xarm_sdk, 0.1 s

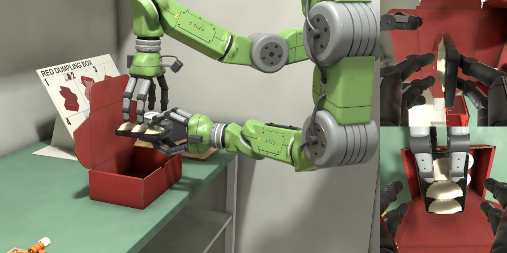R 482 60 203, 5 0 -100, 0 100 0, 108, tips 18 -62 147, 18 62 147, -18 62 147, -18 -62 147. L 454 59 159, 100 1 -3, -3 0 -100, 22, tips 18 19 146, 18 -19 146, -18 -19 146, -18 19 146. Base. Camera -69 1089 489, 37 -89 -27, -92 -39 1
right.set_servo_cartesian([482.0, 60.1, 203.2, -179.8, 2.9, -180.0])
right.set_gripper_position(725)
right.move_thumb(18.3, -62.0, 147.1)
right.move_index(18.4, 61.5, 146.8)
right.move_middle(-18.4, 62.0, 146.8)
right.move_ring(-18.4, -61.6, 146.9)
left.set_servo_cartesian([454.5, 58.7, 158.6, -91.7, 0.0, -89.6])
left.set_gripper_position(151)
left.move_thumb(18.4, 19.3, 146.0)
left.move_index(18.4, -19.1, 145.8)
left.move_middle(-18.4, -19.2, 145.8)
left.move_ring(-18.4, 19.2, 145.8)
base.move(0.0, 0.0, 0.0)

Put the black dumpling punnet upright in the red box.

right.set_servo_cartesian([481.9, 60.1, 203.3, -179.8, 2.9, -180.0])
right.set_gripper_position(728)
right.move_thumb(18.3, -62.1, 147.0)
right.move_index(18.4, 61.9, 146.7)
right.move_middle(-18.4, 62.4, 146.8)
right.move_ring(-18.4, -61.7, 146.8)
left.set_servo_cartesian([454.6, 58.6, 158.5, -91.7, -0.1, -89.5])
left.set_gripper_position(52)
left.move_thumb(18.4, 6.1, 141.0)
left.move_index(18.4, 0.1, 138.0)
left.move_middle(-18.4, 0.0, 138.0)
left.move_ring(-18.4, -0.9, 137.6)
